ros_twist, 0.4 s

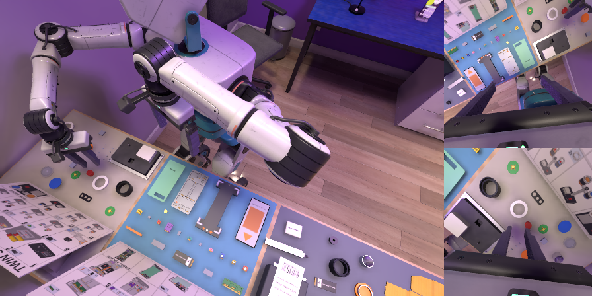R 504 -135 77, -1 0 -100, 84 -54 -1, 36. L 268 143 298, 0 0 -100, 0 -100 0, 128. Base. Camera 431 459 826, -37 -33 -87, -69 72 2

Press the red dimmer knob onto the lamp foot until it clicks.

right_twist: {linear: {x: 0.065, y: -0.032, z: -0.089}, angular: {x: 0.00, y: 0.01, z: 0.40}}
right_gripper: {position: 0.039}
left_twist: {linear: {x: 0.000, y: 0.000, z: 0.000}, angular: {x: 0.00, y: 0.00, z: 0.00}}
left_gripper: {position: 0.128}
cmd_vel: {linear: {x: 0.000, y: 0.000}, angular: {z: 0.000}}
